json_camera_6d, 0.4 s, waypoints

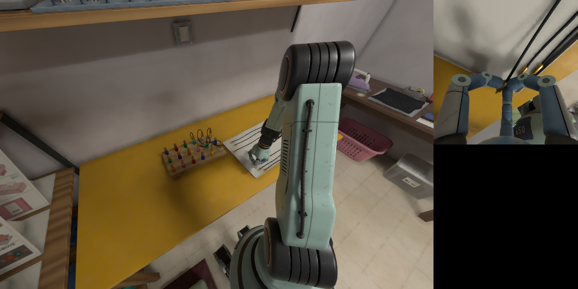R 211 107 797, -10 70 71, 58 62 -53, 5, tips 0 -13 130, 8 6 130, -5 6 129. Base. Head -34 49. Camera 713, 0 -66 -75
{"arm": {"position": [0.211, 0.107, 0.797], "rotation": [0.807, -0.364, 0.465, 0.582, 0.619, -0.527], "gripper": 0.005, "thumb": [0.000, -0.013, 0.130], "index": [0.008, 0.006, 0.130], "middle": [-0.005, 0.006, 0.129]}, "base": [0.000, 0.000, 0.000], "head": [-0.594, 0.852]}

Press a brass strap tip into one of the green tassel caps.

{"arm": {"position": [0.145, 0.094, 0.709], "rotation": [0.712, -0.492, 0.500, 0.695, 0.596, -0.403], "gripper": 0.000, "thumb": [0.000, -0.004, 0.125], "index": [-0.002, -0.002, 0.120], "middle": [0.002, -0.005, 0.119]}, "base": [0.000, 0.000, 0.000], "head": [-0.577, 0.850]}
